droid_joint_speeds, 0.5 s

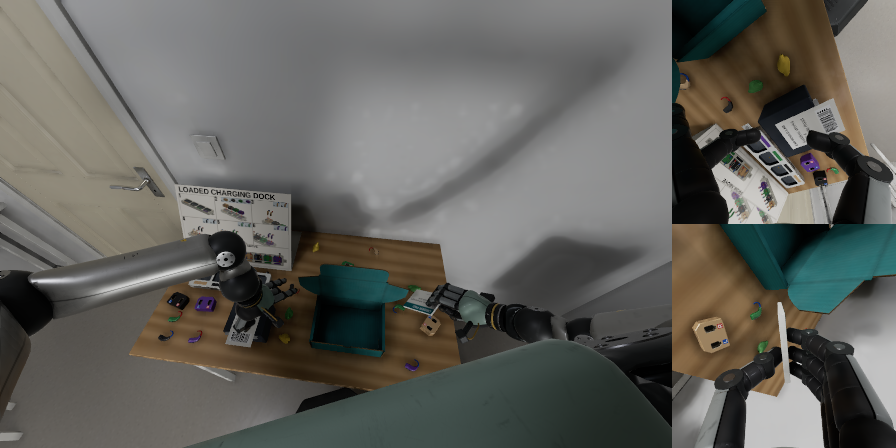R joints 8 95 -85 122 26 -2 53, 329 -363 970, 62 39 -69, 57 38 73, 0, tips 0 -8 143, 23 9 146, 0 10 146, -23 10 146. L joints 67 31 -96 110 -80 -30 112, 418 122 954, 9 3 -100, -58 82 -3, 47, tips 0 33 129, 23 -103 129, 0 -32 130, -23 -103 129. Torso joints 927. Base. Head -14 50. Camera 128 -20 1649, 62 -15 -77, -24 -97 0

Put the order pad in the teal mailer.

[0.09, -0.18, 0.14, 0.39, -0.44, -0.49, -0.27, 1.00, 0.000, 0.000, 0.000, 0.000, 0.000, 0.000, 0.000, 0.000, 0.000, 0.000, 0.000, 0.000, 0.06, -0.10, -0.27, -0.12, 0.29, 0.01, -0.04, 0.62, 0.000, 0.000, 0.000, 0.000, 0.000, 0.000, 0.000, 0.000, 0.000, 0.000, 0.000, 0.000, 0.000, 0.000, 0.000, 0.000, 0.00, 0.00]
